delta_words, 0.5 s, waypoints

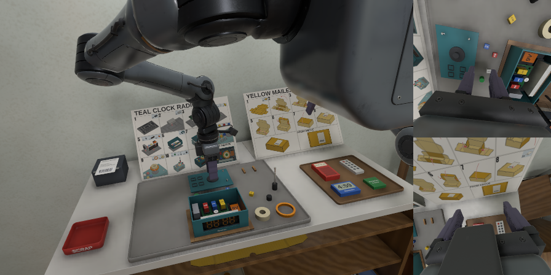R 420 343 909, -8 91 42, 98 0 18, 94. L -27 456 696, 0 100 0, 17 0 -99, 35. Base. Camera 557, -4 42 91, 99 10 0

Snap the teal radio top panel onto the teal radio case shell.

R right 0 L left 4 down 38 away 75 tipaway 0 close 1 B500500500
